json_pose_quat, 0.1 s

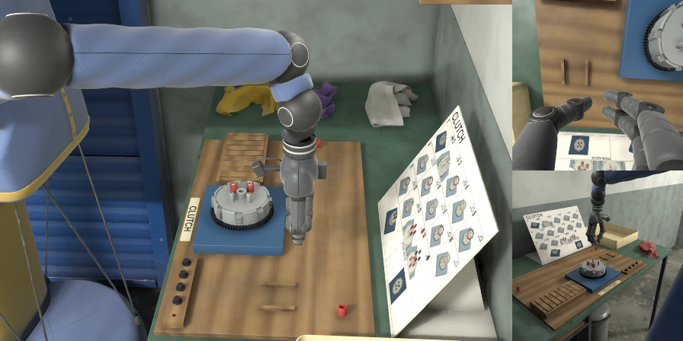R 814 -242 935, 0 1 -100, -19 98 1, 18, tips 0 -21 176, 15 19 178, -15 19 178. Base. Camera 1049 -1318 1805, -23 80 -56, 96 26 -3
{"arm": {"position": [0.814, -0.242, 0.935], "rotation": [0.001, 0.094, -0.996, -0.006], "gripper": 0.018, "thumb": [0.000, -0.021, 0.176], "index": [0.015, 0.019, 0.178], "middle": [-0.015, 0.019, 0.178]}, "base": [0.000, 0.000, 0.000]}

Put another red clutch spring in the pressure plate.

{"arm": {"position": [0.860, -0.282, 0.921], "rotation": [-0.004, 0.094, -0.996, -0.002], "index": [0.015, 0.019, 0.177]}}
